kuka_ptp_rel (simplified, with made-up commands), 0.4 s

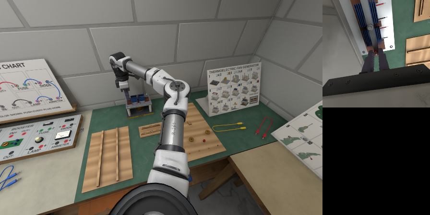R joints 25 99 -89 69 -83 94 -53, 861 107 133, 1 0 -100, -99 -13 0, 13. Torso joints 660. Base. Camera 252 -12 590, 72 -11 -69, -15 -99 0

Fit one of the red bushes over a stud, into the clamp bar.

PTP_REL {A1 0.11, A2 0.01, A3 0.02, A4 0.50, A5 0.04, A6 -0.03, A7 0.39}
GRIP(6.6)
